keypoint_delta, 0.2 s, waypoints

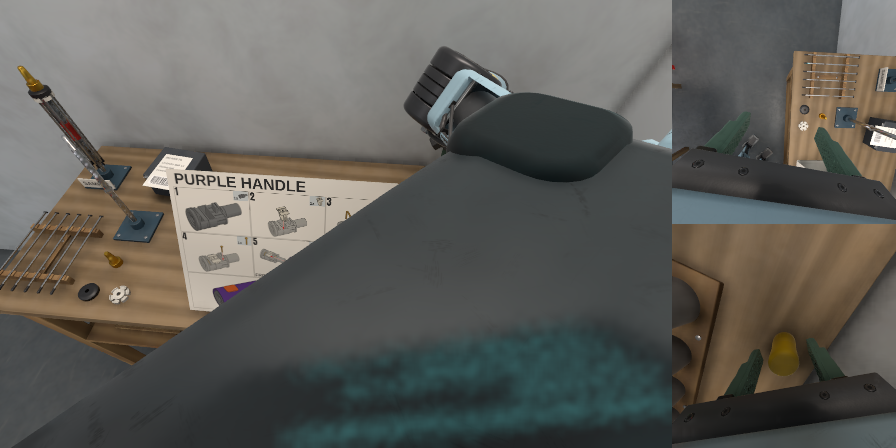R 309 619 611, 1 100 -1, -54 1 84, 62. L -566 333 194, -20 98 5, 27 0 96, 90. Base. Head -40 54. Camera 657, 0 81 59, 100 0 0

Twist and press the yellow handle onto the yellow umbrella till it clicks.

R502505499497501503497499503 L500500499500500502499501502 B500500500 E504500
